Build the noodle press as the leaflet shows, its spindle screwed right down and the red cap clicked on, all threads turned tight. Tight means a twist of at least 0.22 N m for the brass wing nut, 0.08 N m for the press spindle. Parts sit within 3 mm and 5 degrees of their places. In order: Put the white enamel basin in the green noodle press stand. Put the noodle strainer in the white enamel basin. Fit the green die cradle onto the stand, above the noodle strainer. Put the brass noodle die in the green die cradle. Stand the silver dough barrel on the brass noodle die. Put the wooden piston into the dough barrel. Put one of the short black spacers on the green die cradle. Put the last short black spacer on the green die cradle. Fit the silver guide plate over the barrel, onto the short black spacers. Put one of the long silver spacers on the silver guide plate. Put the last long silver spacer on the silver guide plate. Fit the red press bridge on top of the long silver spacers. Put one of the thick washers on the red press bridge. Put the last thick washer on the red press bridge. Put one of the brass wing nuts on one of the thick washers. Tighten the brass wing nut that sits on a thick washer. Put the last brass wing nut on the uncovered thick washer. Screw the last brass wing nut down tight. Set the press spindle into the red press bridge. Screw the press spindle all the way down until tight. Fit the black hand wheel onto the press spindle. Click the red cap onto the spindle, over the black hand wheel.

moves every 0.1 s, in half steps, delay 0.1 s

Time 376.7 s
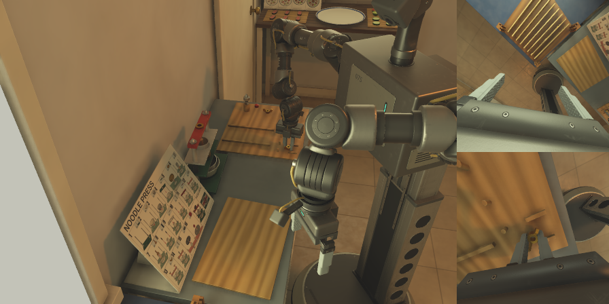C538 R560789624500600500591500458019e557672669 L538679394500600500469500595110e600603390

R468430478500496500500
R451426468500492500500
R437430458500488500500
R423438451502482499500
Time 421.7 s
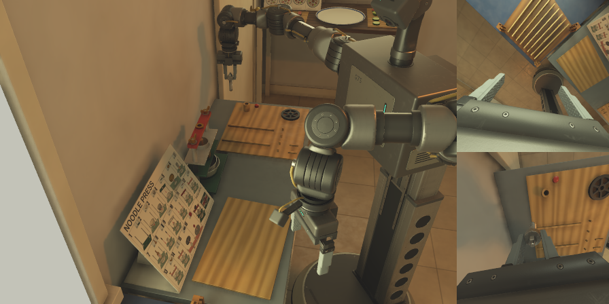C538 R495736689500600501600500490031e549657666 L538679394500600500469500595110e600603391

R468472390498470501500
R476472389498470501500e489464489
R483470389499470498500e485466489
R486468387499470498500e482468486
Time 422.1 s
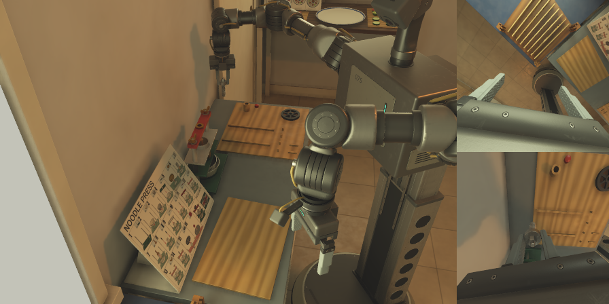C538 R489731668500600500599500510031e547651665 L538679394500600500469500595110e600603391

R491468388497468499500e478470483
R493466387498468501500e475470480
R493464387498468501500e471466475
R493464387498470501500
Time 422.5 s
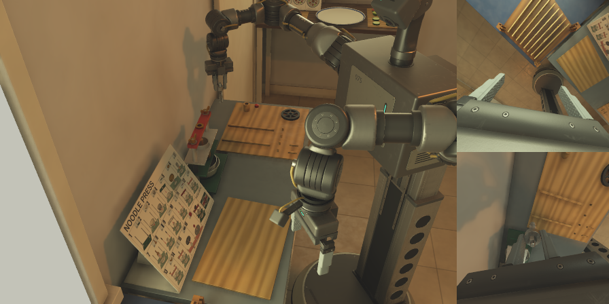C538 R487725646500600501595500532031e543644661 L538679394500600500469500595110e600603391

R490464386497470499500
R486464387499468498500
R481464389499468498500
R476466389498468501500e448456437
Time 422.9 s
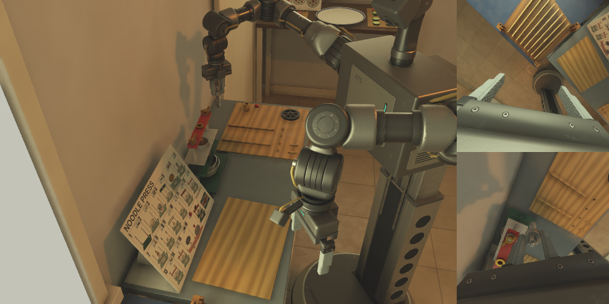C538 R484718623500600501586499551031e533637652 L538679394500600500469500595110e600603391

R467470393497470499500e447456429
R458472398498470501500
R452480409500474500500
R449490423500478500500
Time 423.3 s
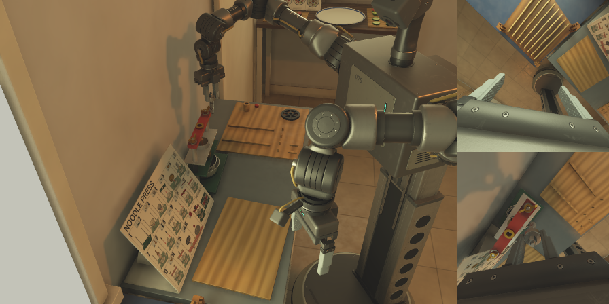C538 R477712603500600500573500568031e523629637 L538679394500600500469500595110e600603391

R452502443498484501500
R461506461498488501500
R475508480
R486506491
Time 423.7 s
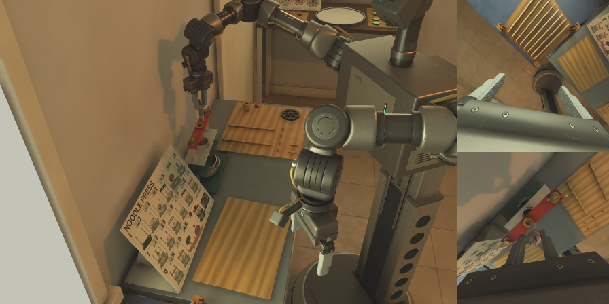C538 R468712592501600500566500575031e516629626 L538679394500600500469500595110e600603391

hold
hold
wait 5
R502500499
R502504499499500498500
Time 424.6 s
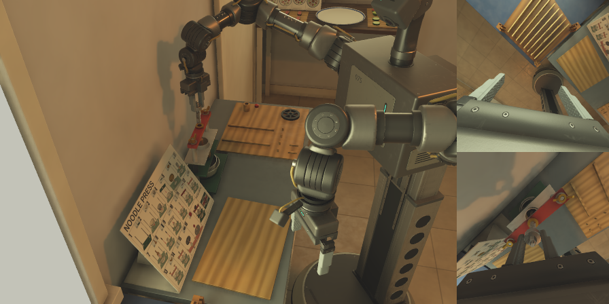C538 R467713591501600500566500575031e515629626 L538679394500600500469500595110e600603391

R502508499
R502510499
R502510499
R502512499
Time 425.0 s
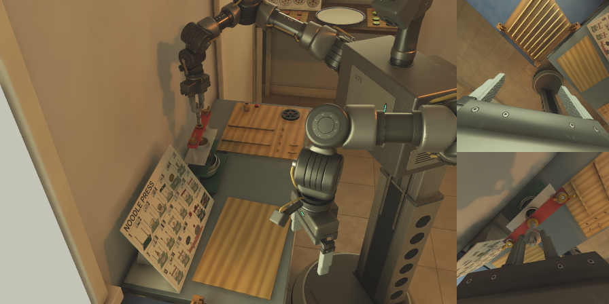C538 R467715591501600499566500575031e515630626 L538679394500600500469500595110e600603391

R502510499
R500510500
R500510500
hold
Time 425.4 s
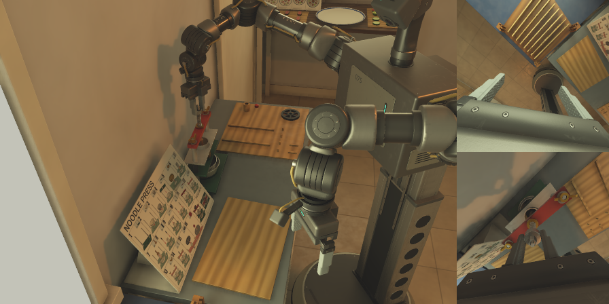C538 R467717591501600499566500575031e514632626 L538679394500600500469500595110e600603391

R500502500
hold
hold
R500500500498544501500e501500504
